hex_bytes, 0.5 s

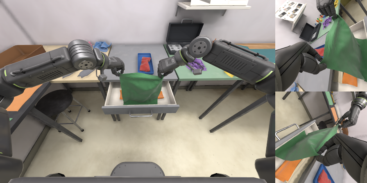R 126 324 388, 0 93 37, -99 4 -11, 0, tips 12 34 103, 15 45 104, 5 38 52, -9 36 47, -18 35 43. L -91 311 386, 0 96 28, -76 18 -62, 0, tips 13 -34 103, 14 -47 104, 5 -38 53, -9 -36 47, -18 -35 43. Base. Head 0 49. Camera 1267, 0 75 66, 100 0 0

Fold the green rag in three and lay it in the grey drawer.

6DD7DF9CC800800800FFF8008008008008008008008008008008008008008008007037329A87F98087FFFFF800800800800800800800800800800800800800800800800800800800800
